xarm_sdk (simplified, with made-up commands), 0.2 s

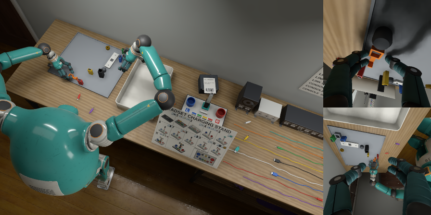R 480 -213 332, -3 49 -87, -100 -3 2, 51, tips 0 -35 146, 12 33 147, -12 33 147. L 507 180 29, -10 -49 -87, 98 7 -16, 36, tips 0 27 146, 12 -26 147, -12 -26 147. Base. Camera -264 -515 1492, 42 3 -91, 20 -98 6
right.set_servo_cartesian([480.1, -213.0, 331.5, 179.0, 29.4, -88.7])
right.set_gripper_position(342)
right.move_thumb(0.0, -34.9, 146.0)
right.move_index(11.5, 33.2, 146.9)
right.move_middle(-11.5, 32.6, 146.9)
left.set_servo_cartesian([507.2, 180.3, 28.7, -169.7, 28.2, 99.2])
left.set_gripper_position(242)
left.move_thumb(0.0, 27.1, 145.6)
left.move_index(11.5, -25.6, 146.6)
left.move_middle(-11.5, -26.3, 146.8)
base.move(0.0, 0.0, 0.0)

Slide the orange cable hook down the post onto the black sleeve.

right.set_servo_cartesian([480.2, -213.0, 331.3, 178.9, 29.4, -88.7])
right.set_gripper_position(344)
right.move_thumb(0.0, -34.7, 145.9)
right.move_index(11.5, 32.9, 146.9)
right.move_middle(-11.5, 32.9, 146.9)
left.set_servo_cartesian([508.2, 180.3, 23.7, -169.7, 28.1, 99.2])
left.set_gripper_position(239)
left.move_thumb(0.0, 27.2, 145.5)
left.move_index(11.5, -25.0, 146.5)
left.move_middle(-11.5, -25.9, 146.7)
base.move(0.0, -0.2, 0.0)
